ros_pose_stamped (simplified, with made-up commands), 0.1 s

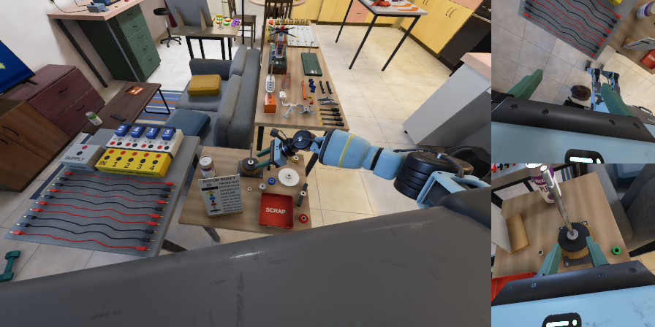R 570 -137 83, 21 71 -67, 96 -29 -1, 48. L 309 430 510, 0 0 -100, 0 -100 0, 110. Base. Head -9 55. Camera 171 -12 651, 56 -9 -82, -16 -99 0
right_pose: {position: {x: 0.5696, y: -0.1369, z: 0.0833}, orientation: {x: -0.735, y: -0.545, z: -0.321, w: 0.243}}
right_gripper: {position: 0.0481}
left_pose: {position: {x: 0.3092, y: 0.4297, z: 0.5100}, orientation: {x: -1.000, y: 0.000, z: 0.002, w: 0.001}}
left_gripper: {position: 0.1100}
base: {forward: 0.0000, left: 0.0000, turn_left: 0.000}
head: {pan: -0.165, tilt: 0.961}

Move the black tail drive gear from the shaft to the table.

right_pose: {position: {x: 0.5767, y: -0.1139, z: 0.0758}, orientation: {x: -0.734, y: -0.546, z: -0.321, w: 0.244}}
left_pose: {position: {x: 0.3089, y: 0.4298, z: 0.5099}, orientation: {x: -1.000, y: 0.000, z: 0.002, w: 0.001}}
base: {forward: 0.0000, left: -0.0002, turn_left: 0.000}
